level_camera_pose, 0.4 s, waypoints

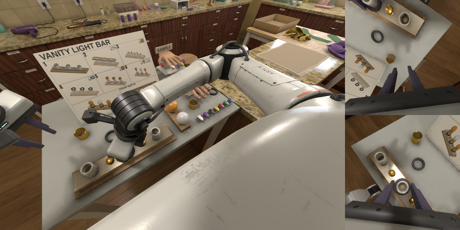R -168 424 175, -35 93 8, 21 0 98, 57. L -397 341 182, -24 94 25, -36 16 -92, 37. Base. Head -32 52. Camera 1332, 0 78 62, 100 0 0
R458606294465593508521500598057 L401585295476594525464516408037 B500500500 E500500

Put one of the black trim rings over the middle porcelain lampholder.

R458606294465593508521500598070 L401585296
